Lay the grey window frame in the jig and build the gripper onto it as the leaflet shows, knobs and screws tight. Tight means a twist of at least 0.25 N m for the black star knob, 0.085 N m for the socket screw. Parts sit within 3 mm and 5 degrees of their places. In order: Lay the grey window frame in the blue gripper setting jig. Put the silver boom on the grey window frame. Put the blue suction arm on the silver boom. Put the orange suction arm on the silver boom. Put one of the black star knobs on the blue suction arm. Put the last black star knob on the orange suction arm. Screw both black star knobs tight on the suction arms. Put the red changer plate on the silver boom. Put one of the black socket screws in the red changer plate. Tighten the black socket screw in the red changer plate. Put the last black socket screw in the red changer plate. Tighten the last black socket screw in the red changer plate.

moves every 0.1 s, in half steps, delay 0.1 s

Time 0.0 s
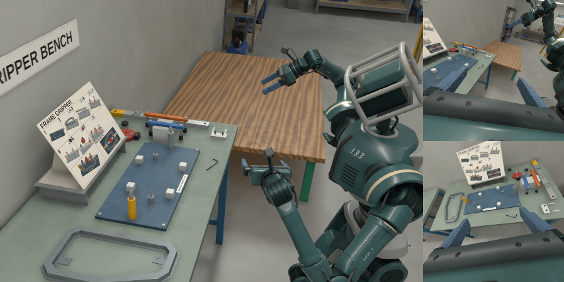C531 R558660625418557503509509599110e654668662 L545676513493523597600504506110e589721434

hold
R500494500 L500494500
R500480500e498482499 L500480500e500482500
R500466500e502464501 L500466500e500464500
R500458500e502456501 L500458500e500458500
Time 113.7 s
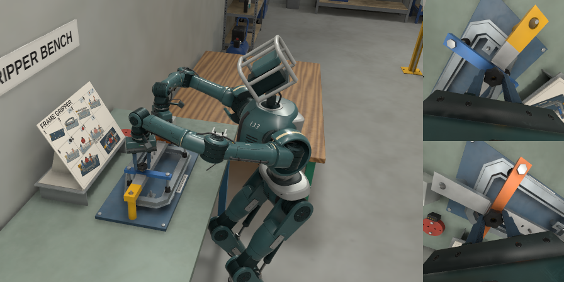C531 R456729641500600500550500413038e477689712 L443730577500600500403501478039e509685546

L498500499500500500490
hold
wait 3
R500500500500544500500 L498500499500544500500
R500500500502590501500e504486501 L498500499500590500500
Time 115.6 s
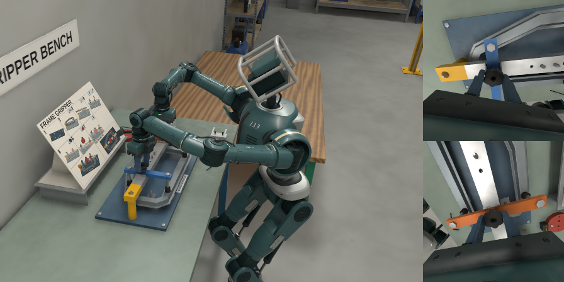C531 R456729641500600500415500553038e479682712 L443730576501600500574499567038e509688545

R498500499500606500500 L494500505500608500500
R498500499500606500500 L496500505502608501500
R498500499500606500500 L496500505502608499500
R498500499502604501500e505482497 L496500505501608498500
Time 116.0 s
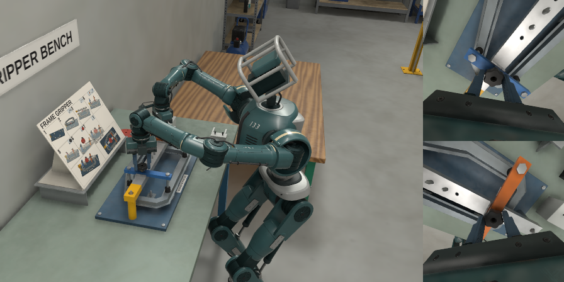C531 R457729641500600500471500596038e480679712 L443730576500600500600500503038e509688545

R498500501502604501500 L498500506501608498500
R498500501502606501500 L498500506501608498500
R498500501502606501500 L498500506501608496500
R498500501502606501500e506482495 L500500506501608496500
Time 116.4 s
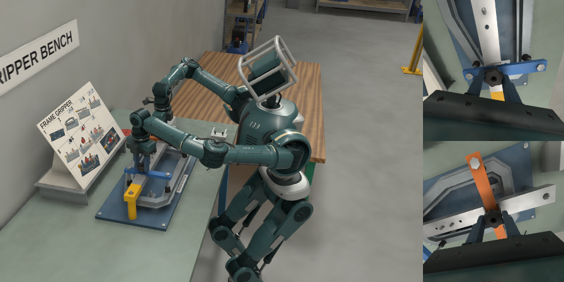C531 R457729641500600500556500583038e481676712 L442730577499600501564501423038e509689545

R498500501502608501500 L500500506499608498500
R498500501502606501500 L501500504499606498500
R498500501502606501500 L501500504499608498500
R499500502502598501500e507480496 L501500504497600497500
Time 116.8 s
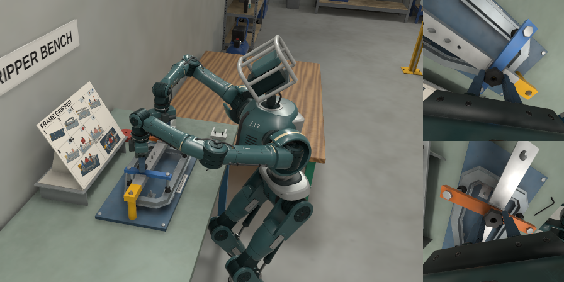C531 R456729641500600499597500526038e482673712 L442730577499600501499501400038e509690545

R499500502502560501500 L501500502497562497500
R499500502502522501500 L501500502498524499500
L501500502498506499500
hold
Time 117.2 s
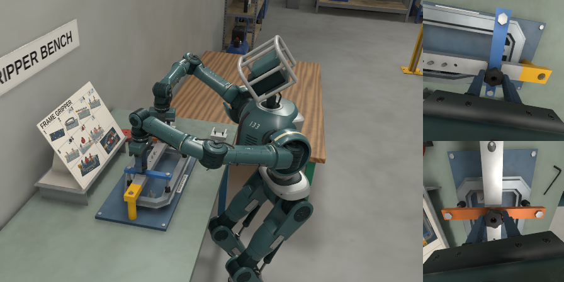C531 R456729641500600500600500498038e483671711 L442730577500600501471501404038e508690545

R499500502500500500514 L499500502498500499514
R499500502500500500512 L499500502498500499512
hold
hold
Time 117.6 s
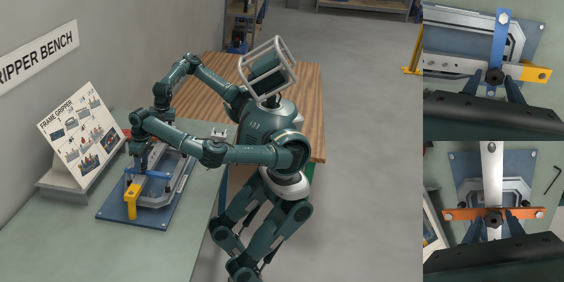C531 R456729641500600500600500498050e483671712 L442730577500600500471500404050e508689546

R500500500501492498500 L501498498500494500500
R500500500501454498500 L500498500500456500500
R500500500500414500500 L500500500499414502500
R500500500500398500500 L500502500499398502500
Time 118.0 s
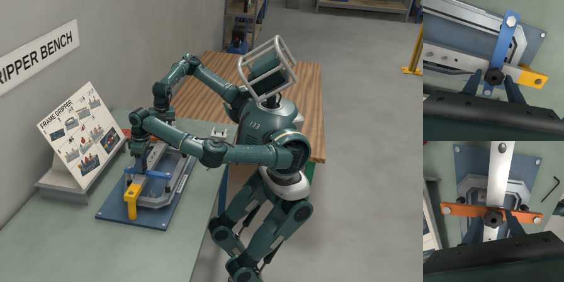C531 R456729641500600500591500541050e482673712 L442730577500600500514500401050e508689546

R500500500500396500500 L500500500499394502500
R500500500500394500500e497510503 L500500500500394500500
R500500500498394499500 L500500500500394500500
R500500500498394499500 L500500500499394502500
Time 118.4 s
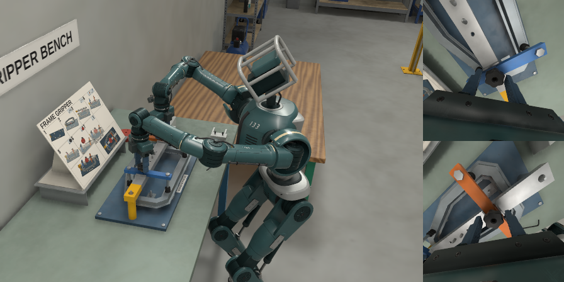C531 R456729641500600500534500594050e481676712 L442730577501600500581499441050e508689546

R500502500500394500500 L500500500499396502500
R500502500500394500500e496510499 L500500500501396502500
R500500500500396500500 L500500500499394502500
R500498500500396500500 L502500499499394502500
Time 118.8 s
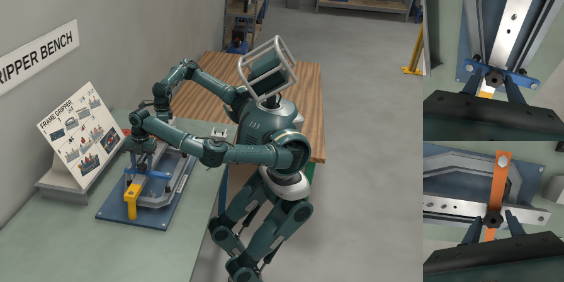C531 R456729641500600500465500594050e480679712 L442730577500600500600500508050e508689546

R500500500498394499500 L502500501499394502500
R500500500498394499500e498508501 L500500500500394500500
R500500500500394500500 L498500501502394501500
R500500500500396500500 L500500500499396502500
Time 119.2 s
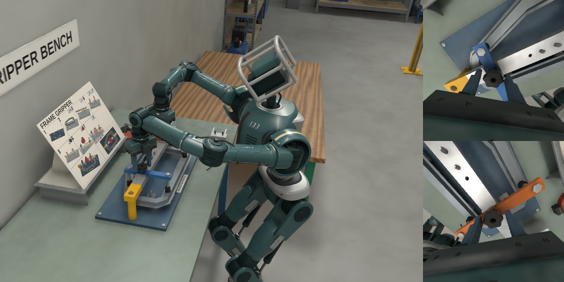C531 R456729641500600500405500530050e479682712 L442730577500600501555499583050e508688546

R500502500500394500500 L501500498499394502500
R500500500500394500500 L500500500499394502500
R500500500500394500500e498506499 L500500500499396502500
R500500500501394498500 L500500500499396502500
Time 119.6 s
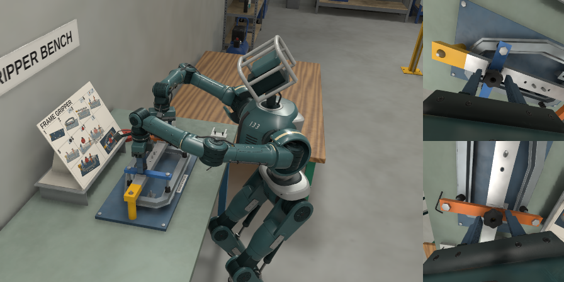C531 R456729641500600500408500461050e479684712 L442730577500600500489500599050e509688546

R500500500499394498500 L500500500500394500500
R501500498498396499500 L500500500500394500500
R500500500500394500500e498506499 L500500500499394502500
R500500500500394500500 L500500500499394502500
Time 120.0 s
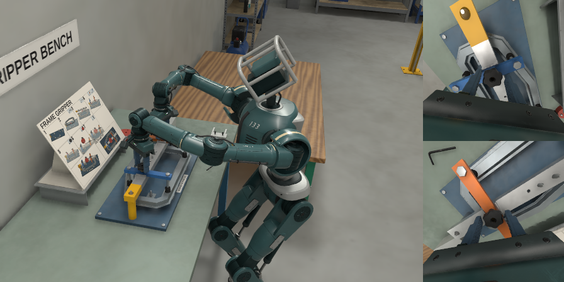C531 R456729641500600500474500403050e478687712 L442730577500600500415500552050e509687546

R500500500500394500500 L500500500499394502500
R500500500500396500500 L500500500499394502500
R500500500500402500500e498506499 L500500500500402500500
R500500500500438500500 L500500500500440500500
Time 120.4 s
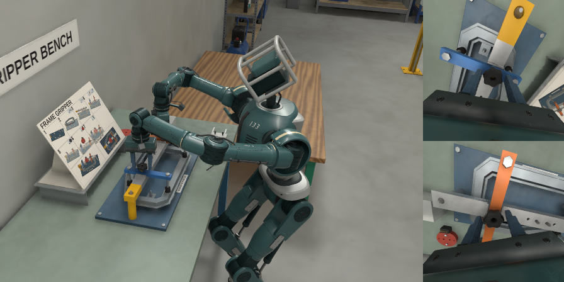C531 R456729641500600500541500409050e477689712 L442730577500600500401500486050e509686546

L500500500500480500500
L500500500
R500500500500500500460 L500500500500500500460
R500500500500500500460 L500500500500500500460
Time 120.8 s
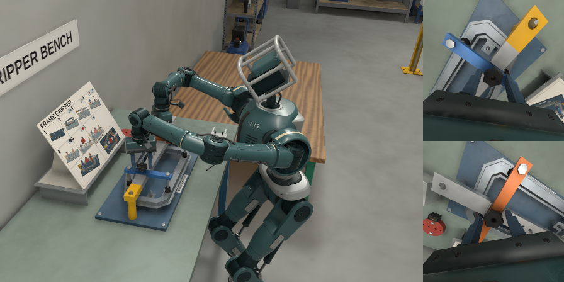C531 R456729641500600500549500413047e477689712 L442730577500600500403500477048e509686546

R500500500500500500460 L500500500500500500460
R500500500500500500460 L498500499500500500460
hold
hold
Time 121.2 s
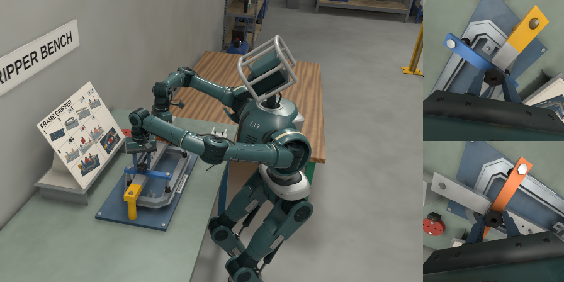C531 R456729641500600500549500413038e477689712 L442730577501600500403501477038e509686546

R500500500500546500500 L498500499500546500500
R500500500500590500500 L498500499500590500500
R500500500500604500500e504486501 L498500499500604500500
R500500500500606500500 L498500499501606498500
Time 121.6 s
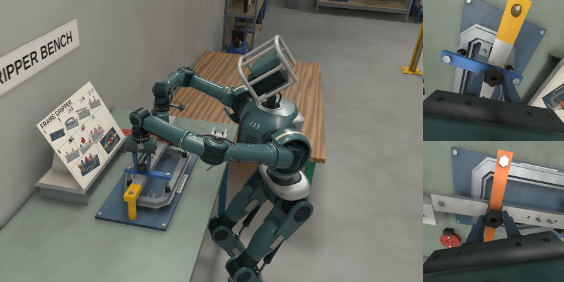C531 R456729641500600500498500400038e478687712 L443730577500600500404500529038e509687545

R500500500500606500500 L496500499501608498500
R500500500500604500500 L496500499501608498500
R500500500500606500500e504484499 L496500501501608498500
R500500500502606501500 L496500501498606499500
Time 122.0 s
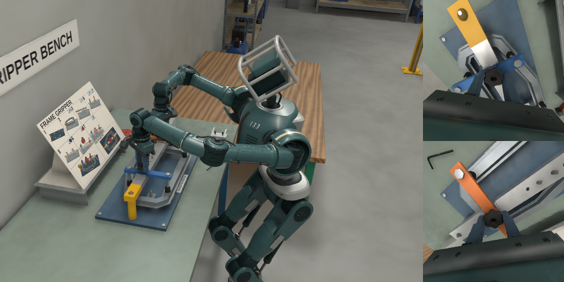C531 R456729641500600500420500440038e478685712 L443730577501600501464499593038e509688545

R500500500502604501500 L496500501498606499500
R500500500500604500500 L496500501498608499500
R500500500500606500500 L495500503500608500500
R500500500500606500500e504486499 L495500503500608500500
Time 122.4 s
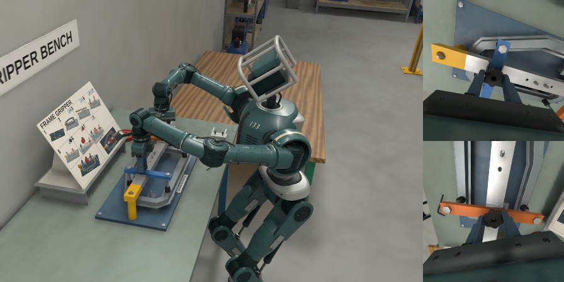C531 R456730641500600500401500516038e479683712 L443730577501600500542499591038e509688545

R500500500500606500500 L495500503500608500500
R500500500502606501500 L494500505500608500500
R500500500502606501500 L494500505500608500500
R500500500500606500500e504486499 L496500505502608501500
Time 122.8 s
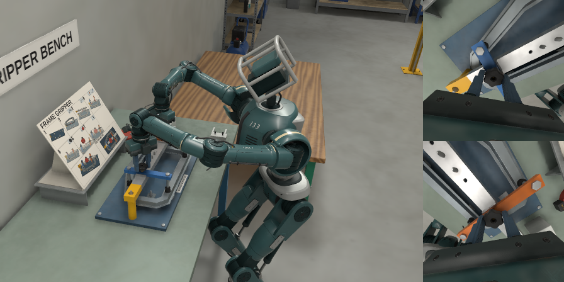C531 R456730641500600500435500576038e480681712 L443730576500600500591500541038e509689545

R500500500502606501500 L496500505502608499500
R499500502502606501500 L496500505501608498500
R498500501502606501500e505482497 L498500506501608498500
R499500502502606501500 L498500506501608496500
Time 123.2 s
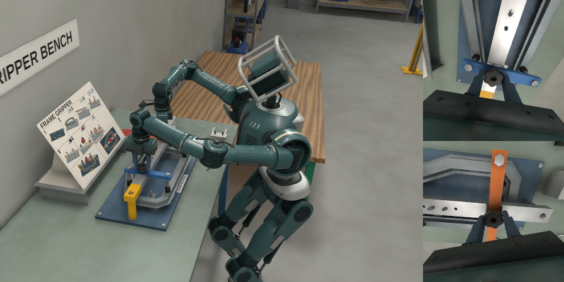C531 R456730641500600499520501598038e481678712 L442730576499600500589501454038e509689545

R499500502502606501500 L498500506501608496500
R499500502502606501500 L498500506501608496500
R499500502502606501500e506482493 L501500504499608498500
R499500502502606499500 L501500504499608498500
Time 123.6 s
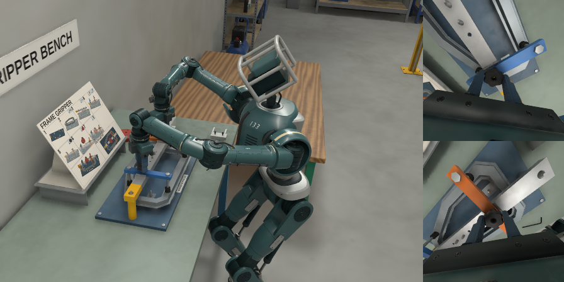C531 R456730641500600499579501561038e482675712 L442730577499600501538501407038e509690545

R499500502502606499500 L501500504499608498500
R499500502502598501500 L501500504499600498500
R499500502502560499500 L501500502499564498500
R499500502501522498500
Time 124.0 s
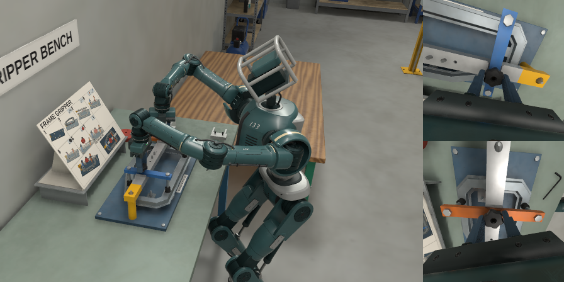C531 R456730641500600500600500499038e483672712 L442730577500600501471501404038e508690545

hold
L499500502498502499500
hold
hold
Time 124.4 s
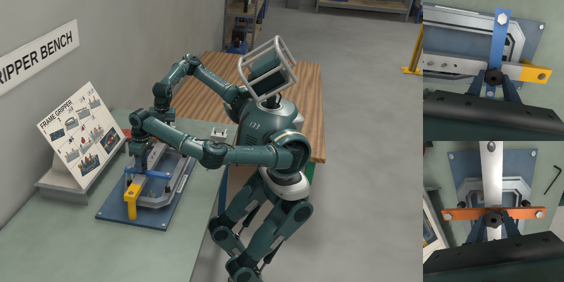C531 R456730641500600500600500498038e483672712 L442730577500600501471501404038e508690546

R499500502500498500514 L499500502498500499514
R499500502500498500512 L499500502498500499512
R500500500501500498500
hold
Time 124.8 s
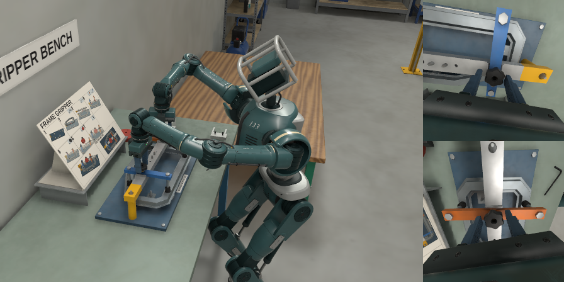C531 R456730641500600500600500499050e483672712 L442730577500600500470501404050e508690546

R501500498500492500500 L501500498500492500500
R500500500500454500500e500500500 L500500500499456502500
R500500500500416500500 L500500500499416502500
R500500500500398500500 L501500498500398500500
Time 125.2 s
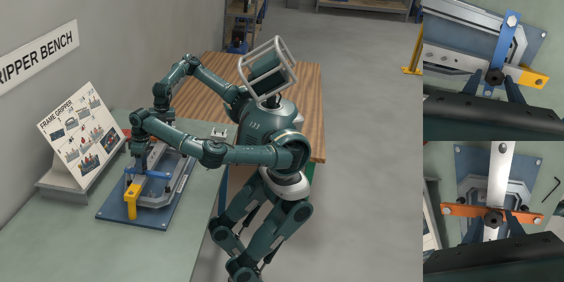C531 R456730641500600500591500541050e482673711 L442730577500600500513500401050e508690546

R500500500498394499500 L501500498500394500500
R500500500498396499500 L499500502499396502500
R500500500500396500500e496510501 L499500502499396502500
R500500500500394500500 L500500500499394502500
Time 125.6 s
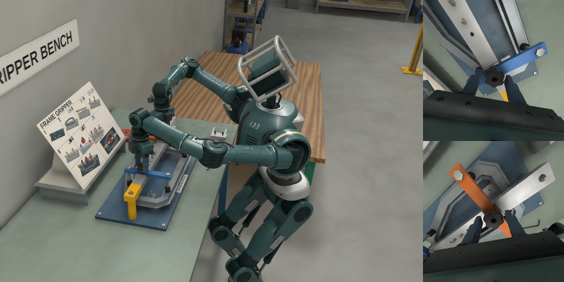C531 R456730641500600500543500590050e481677712 L442730577500600500574500433050e508689546

R500500500500394500500 L501498498499394502500
R500502500500394500500 L500498500501394502500
R500500500500394500500e498508501 L500500500501394502500
R500500500498396499500 L500502500500396500500
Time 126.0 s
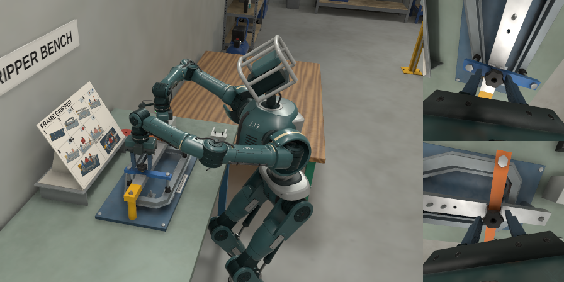C531 R456730641500600500465500593050e480679712 L442730577500600500600500507050e509689545

R500500500498396499500 L500500500500394500500
R500500500500394500500 L500500500499394502500
R500500500500394500500e496508499 L500500500499396502500
R501500498500394500500 L500500500500394500500
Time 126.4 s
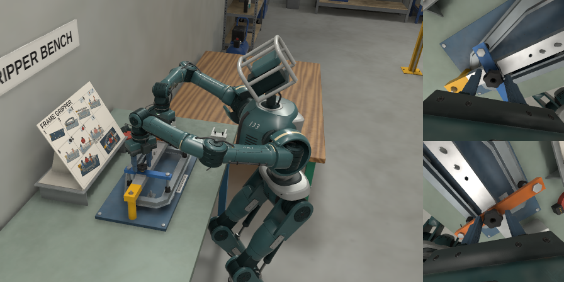C531 R456730641500600500405500530050e479682712 L442730577500600500556500583050e509688546

R500500500500396500500 L500500500500394500500
R500500500500396500500 L500500500499396502500
R500500500501394498500e498508499 L500500500499394502500
R500500500501394498500 L500500500499394502500e502492501
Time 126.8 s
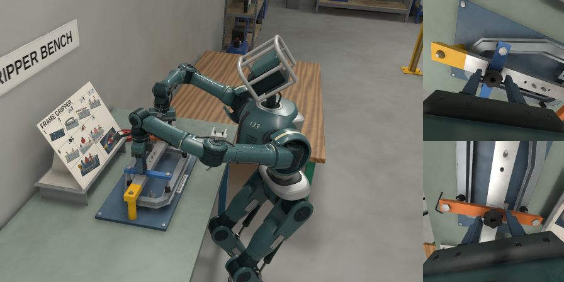C531 R456730641500600500408500461050e478685712 L442730577500600500489500599050e509688546

R500500500498394499500 L500500500499394502500
R500500500498394499500 L500500500499394502500
R500500500500394500500 L500500500500396500500
R498500499500394500500e498506499 L500500500500396500500
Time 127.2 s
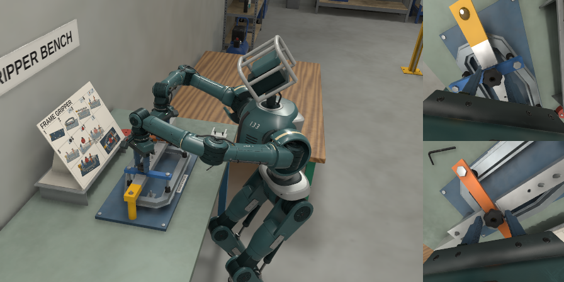C531 R456730641500600500464500407050e478687712 L442730577500600500421500561050e509687546

R500500500500394500500 L502500501499394502500
R500500500500396500500 L502500501499394502500
R500500500500402500500 L500500500499400502500
R500500500500440500500 L498500499500440500500
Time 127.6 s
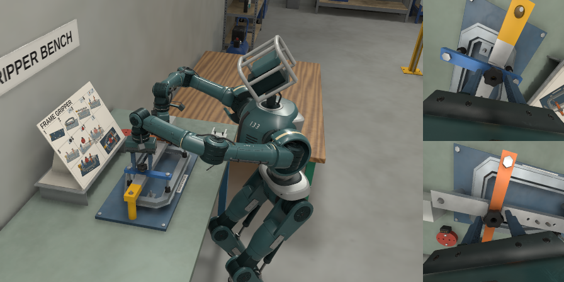C531 R456730641500600500540500409050e477689712 L442730577500600500401500487050e509686546

R500500500500478500500 L500500500500480500500
hold
R500500500500502500460 L500500500500500500460
R500502500500502500460 L500500500500500500460
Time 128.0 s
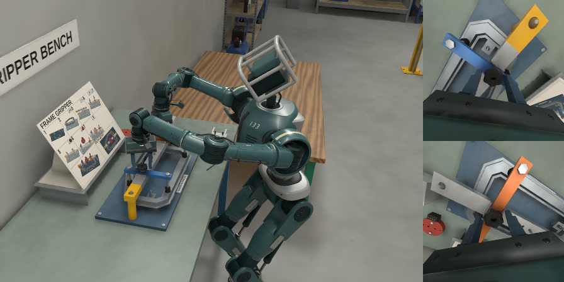C531 R456730641500600500549500413048e477689712 L442730577500600500403500478045e509686546

R500500500500500500460 L500500500500500500460
R500500500501500498460 L498500499500500500461
hold
hold
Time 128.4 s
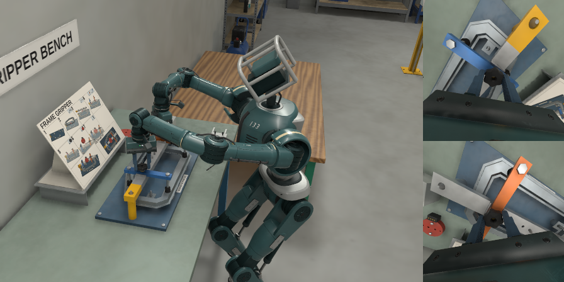C531 R456730641500600500549500413038e477690712 L442730577501600500403501478038e509686546

R500500500500544500500e504486501 L498500499500546500500
R500500500500590500500 L498500499500590500500
R500500500502606501500 L498500499501606498500
R500500500502606501500 L498500499501606498500
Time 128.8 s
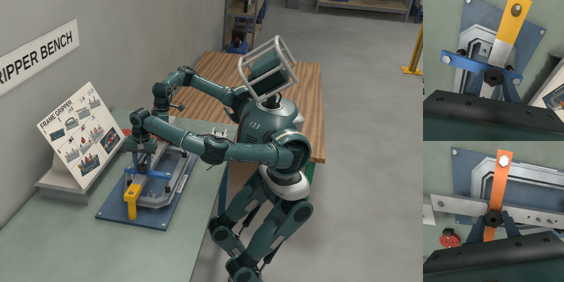C531 R456730641500600500497500400038e478687712 L443730577500600500405500530038e509686545

R500500500502604501500 L496500499501606498500
R500500500502604501500e504486501 L496500499501608498500
R500500500502606501500 L496500501501608498500
R500500500502606501500 L496500501499606498500
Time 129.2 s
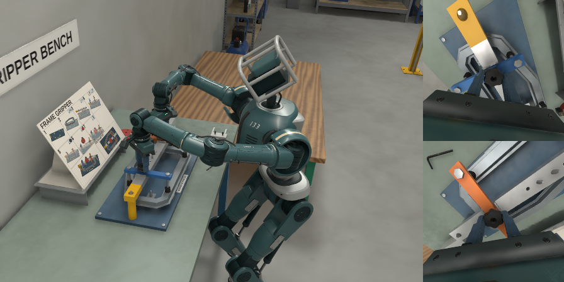C531 R456730641500600500426500432038e478685712 L443730577500600501455499589038e509687545

R500500500502606501500 L496500501498608499500
R500500500500606500500e504486499 L496500501500608500500
R500500500500604500500 L495500503500608500500
R500500500500604500500 L495500503500608500500
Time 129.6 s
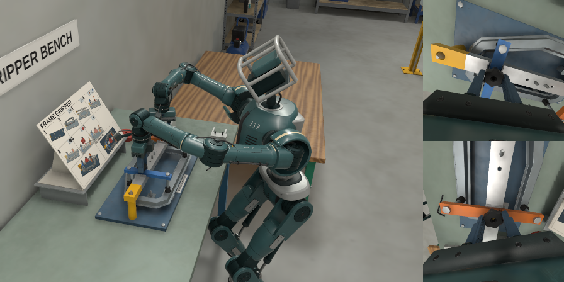C531 R456730641500600500400500506038e479683712 L443730577501600501534499594038e509688545

R498500499500606500500 L494500505500606500500
R498500499500606500500e504484499 L494500505500608500500
R498500499500606500500 L494500505502608501500
R498500499500606500500 L496500505502608501500
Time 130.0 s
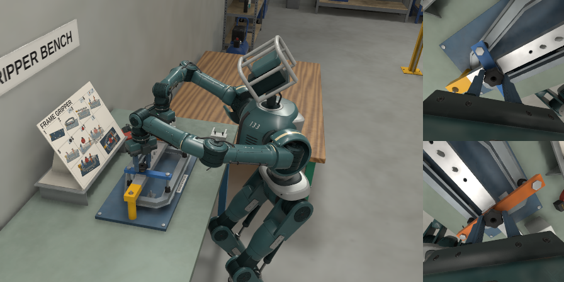C531 R457730641500600500435500576038e480681712 L443730576500600500591500541038e509689545

R498500499502606501500 L496500505502608499500
R498500499502606501500e505484497 L496500505501608498500
R498500501502606501500 L498500506501608498500
R498500501502604501500 L498500506501608496500
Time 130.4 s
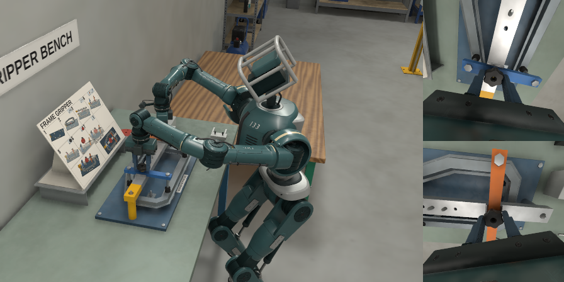C531 R457730641500600500510500599038e481678712 L442730576499600500593501463038e509689545

R498500501502604501500 L498500506501608496500
R498500501502606501500e506480495 L500500506501608496500
R498500501502606501500 L501500504499606498500
R498500501502606501500 L501500504499608498500
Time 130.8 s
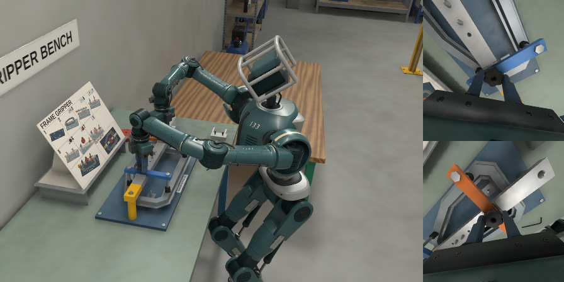C531 R457730641500600499584500554038e482675712 L442730577499600501528501404038e509690545

R498500501502606501500 L501500504499608498500
R499500502502598501500 L501500504499600498500
R499500502502562501500 L501500502499564498500
hold
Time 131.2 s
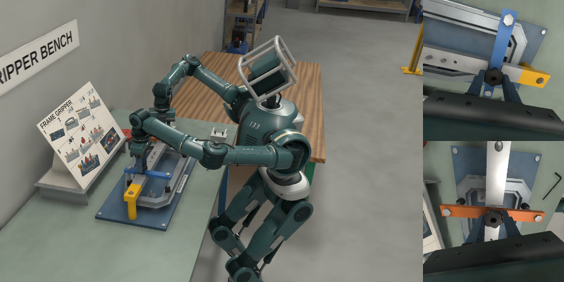C531 R456730641500600500600500499038e483673712 L442730577500600501471501404038e508690545

L499500502498504499500
hold
R499500502501500498514 L499500502498502499514
R499500502501500498512 L499500502498502499512
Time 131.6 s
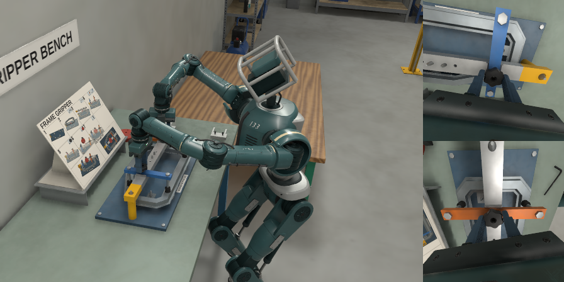C531 R456730641500600500600500499043e483673712 L442730577500600501470501405045e508690545

hold
hold
R500500500500492500500 L501500498500492500500
R500500500500456500500e500500500 L500500500500454500500
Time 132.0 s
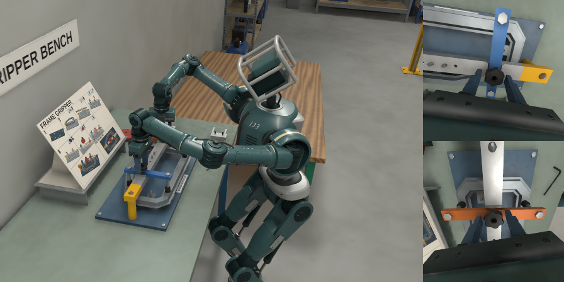C531 R456730641500600500600500506050e483673712 L442730577500600501477501403050e508690546

R500500500500416500500 L500500500499416502500
R500500500500398500500 L500500500499398502500
R500500500500394500500 L500500500500394500500
R500500500500394500500 L500500500500394500500
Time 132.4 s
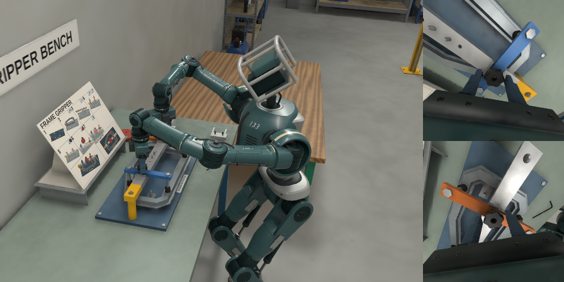C531 R456730641500600500575500567050e481676712 L442730577500600500542500409050e508690546

R500500500498396499500e498508501 L500500500499396502500
R500500500498396499500 L500498500499396502500
R500500500500394500500 L500498500499394502500
R500502500500394500500 L500500500499394502500
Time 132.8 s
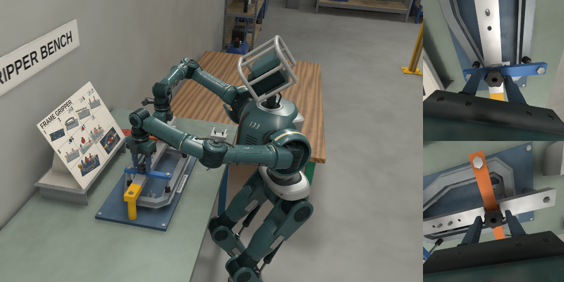C531 R456730641500600500494500600050e480678712 L442730577500600500597500477050e508689546

R500500500500394500500 L500502500499394502500
R500500500500394500500e498508501 L500500500500394500500
R500500500498396499500 L500500500502394501500
R500500500498396499500 L500500500499396502500
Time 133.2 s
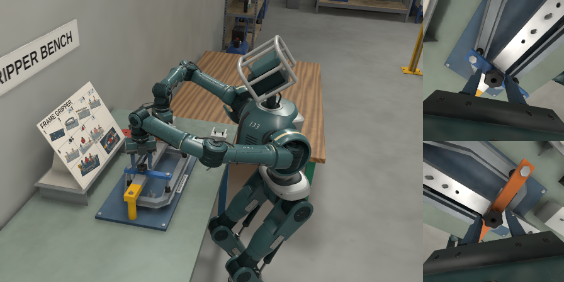C531 R456730641500600500424500565050e480681712 L442730577500600501584499554050e508689546

R500500500500394500500 L501500498499396502500
R500500500500394500500e496510499 L502500501499394502500
R500500500500394500500 L500500500499394502500
R500500500500394500500 L500500500499394502500
